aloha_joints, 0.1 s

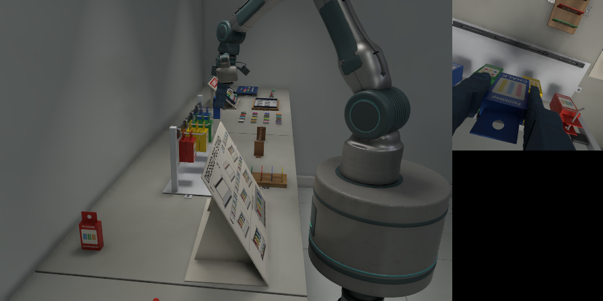R joints 32 27 97 8 50 -47, 537 -288 261, 15 3 -99, -17 99 1, 49. Torso joints 220. Base. Camera 127 1090 611, 25 -90 -34, -96 -27 1
[0.562, 0.478, 1.696, 0.141, 0.864, -0.819, 0.54, 0.220, 0.000, 0.000, 0.000]

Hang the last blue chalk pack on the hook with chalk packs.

[0.641, 0.550, 1.598, 0.140, 0.892, -0.889, 0.44, 0.220, 0.000, 0.000, 0.000]
